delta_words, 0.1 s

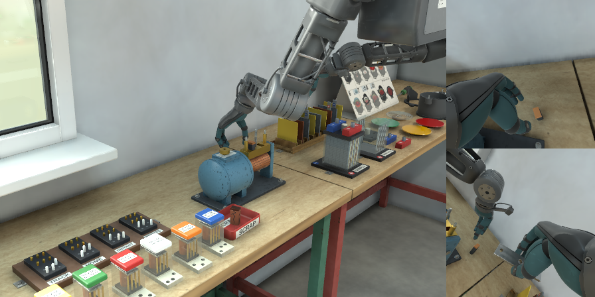R 257 456 1694, -32 93 18, -89 -36 28, 21, tips 15 24 125, 21 60 126, 4 60 127, -12 78 122. L 51 604 1624, 24 97 11, 96 -21 -21, 46, tips 14 -17 125, 21 -78 126, 4 -78 126, -12 -78 122. Base. Camera 707, 1 36 93, 100 -2 0

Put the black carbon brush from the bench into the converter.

R up 1 close 15t500513497i499492498m500493497r500500500 L right 1 down 15 tipaway 0 open 1t500500500i500500500m500500500r500500500 B500500500
